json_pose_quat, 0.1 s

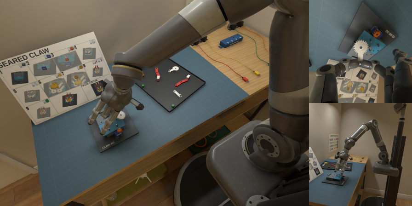R 496 388 904, 30 28 -91, -53 85 9, 5, tips 0 -16 159, 30 99 175, 0 12 161, -30 95 176. Base. Camera 53 415 1474, 53 -27 -80, -50 -87 -4
{"arm": {"position": [0.496, 0.388, 0.904], "rotation": [0.189, -0.259, 0.942, 0.099], "gripper": 0.005, "thumb": [0.000, -0.016, 0.159], "index": [0.030, 0.099, 0.175], "middle": [0.000, 0.012, 0.161], "ring": [-0.030, 0.095, 0.176]}, "base": [0.000, 0.000, 0.000]}

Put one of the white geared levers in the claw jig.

{"arm": {"position": [0.490, 0.427, 0.902], "rotation": [0.098, -0.280, 0.952, 0.077], "gripper": 0.001, "thumb": [0.000, -0.008, 0.154], "middle": [0.000, 0.000, 0.154], "ring": [-0.030, 0.094, 0.177]}}
